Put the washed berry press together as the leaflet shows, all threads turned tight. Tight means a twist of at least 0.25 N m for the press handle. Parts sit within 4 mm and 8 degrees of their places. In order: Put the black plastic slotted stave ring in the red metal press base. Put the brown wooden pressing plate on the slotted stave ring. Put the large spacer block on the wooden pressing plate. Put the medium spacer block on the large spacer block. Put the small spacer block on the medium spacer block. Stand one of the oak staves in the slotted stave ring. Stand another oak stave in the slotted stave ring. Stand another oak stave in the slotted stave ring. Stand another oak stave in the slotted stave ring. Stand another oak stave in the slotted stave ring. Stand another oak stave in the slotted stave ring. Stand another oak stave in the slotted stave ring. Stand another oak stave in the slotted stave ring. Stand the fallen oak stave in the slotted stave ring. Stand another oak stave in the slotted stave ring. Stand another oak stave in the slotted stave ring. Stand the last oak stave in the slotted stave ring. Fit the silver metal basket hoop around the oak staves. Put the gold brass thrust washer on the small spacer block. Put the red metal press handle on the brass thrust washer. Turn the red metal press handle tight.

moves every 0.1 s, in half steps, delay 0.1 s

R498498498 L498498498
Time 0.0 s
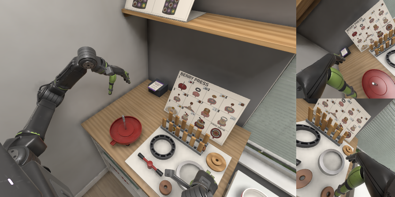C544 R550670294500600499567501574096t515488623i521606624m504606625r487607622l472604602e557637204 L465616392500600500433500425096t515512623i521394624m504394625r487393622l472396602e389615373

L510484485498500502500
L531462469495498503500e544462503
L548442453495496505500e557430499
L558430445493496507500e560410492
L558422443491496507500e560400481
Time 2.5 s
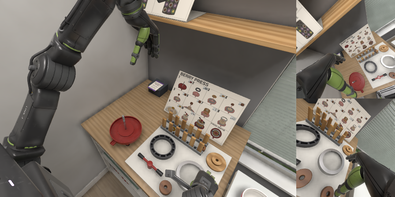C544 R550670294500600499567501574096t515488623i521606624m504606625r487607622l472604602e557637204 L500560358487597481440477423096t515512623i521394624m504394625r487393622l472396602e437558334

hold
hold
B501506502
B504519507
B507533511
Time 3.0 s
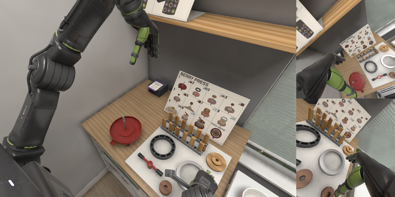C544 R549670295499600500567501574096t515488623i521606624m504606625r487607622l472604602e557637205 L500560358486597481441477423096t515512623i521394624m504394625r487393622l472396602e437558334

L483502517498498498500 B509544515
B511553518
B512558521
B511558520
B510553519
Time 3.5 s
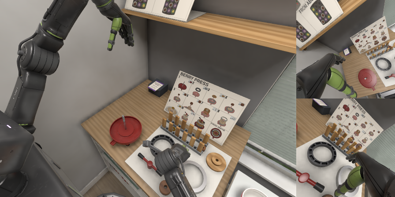C544 R528670326500600499562501579096t515488623i521606624m504606625r487607622l472604602e544637233 L474561387489597479446477419096t515512623i521394624m504394625r487393622l472396602e416558355

B509546516
B507535512
B505522508
hold
hold
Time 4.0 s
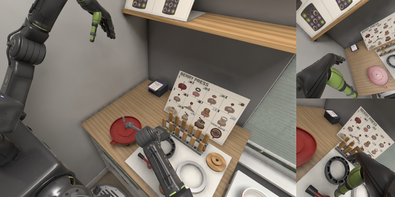C544 R512670345500600499558501581096t515488623i521606624m504606625r487607622l472604602e531636255 L455560404490597479450477416096t515512623i521394624m504394625r487393622l472396602e397558371

hold
hold
hold
hold
L491500505
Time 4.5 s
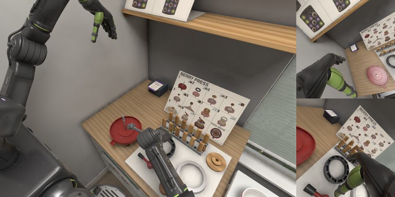C544 R514670344500600500558501581096t515488623i521606624m504606625r487607622l472604602e531637256 L457560402489597479450477416096t515512623i521394624m504394625r487393622l472396602e397558371

hold
R501498496
hold
hold
Rr500498500
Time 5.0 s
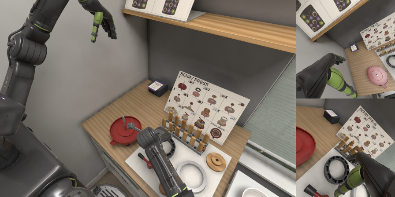C544 R514670344500600500558501581096t515488623i521606624m504606625r487607622l472604602e531637256 L457560402489597479450477416096t515512623i521394624m504394625r487393622l472396602e397558371

Ri501500500m501500500r500475500l501490505
Ri502500500m502500500r501445484l504460505
Ri502500500r502442458l507438483
Rr502465448l506450456
Rr501490464l503479457
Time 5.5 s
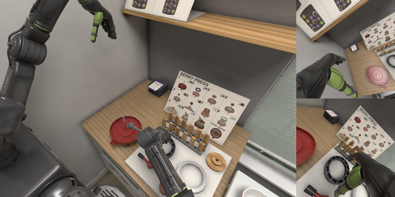C544 R514670344500600499558501581096t515488623i523605624m506606625r489544591l478548596e531637256 L457560402489597479450477416096t515512623i521394624m504394625r487393622l472396602e397558371

Rl500499478
Rl500501495
R494496497500504500500t500506501i500491501m500493500l500500496
R482494489503516505500t500512501i500485501m500488500
R472492483509526509500t500513501i501487500m500488500
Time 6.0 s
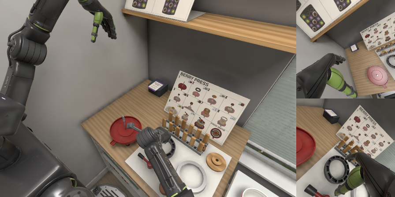C544 R513670344499600500560501580094t515492624i523599625m506602625r490540567l478539561e531637256 L457560402489597479450477416096t515512623i521394624m504394625r487393622l472396602e397558371

R478500484509532509500t500512500i501489500m500488500
R493506493509534509500t500513500i500488500m500488500
R511510506511532510500t500513500i500488500m500488500
R532510517513532510500t500512500i500489500m500488500
R550510526513532508500t500509500i500495500m501494500
